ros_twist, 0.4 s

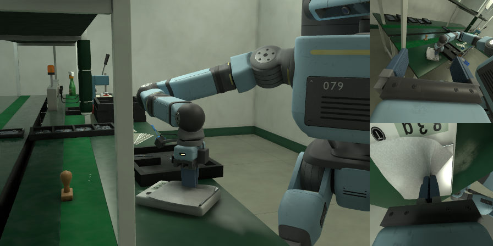R 439 -375 54, 0 0 -100, -100 -7 0, 2. L 577 84 372, 3 -100 -7, -99 -4 15, 94. Camera 1306 73 391, -87 -46 -18, -47 88 0

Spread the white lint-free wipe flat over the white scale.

right_twist: {linear: {x: 0.021, y: 0.002, z: -0.023}, angular: {x: 0.01, y: -0.01, z: 0.00}}
right_gripper: {position: 0.013}
left_twist: {linear: {x: 0.000, y: 0.000, z: 0.000}, angular: {x: 0.00, y: 0.00, z: 0.00}}
left_gripper: {position: 0.094}
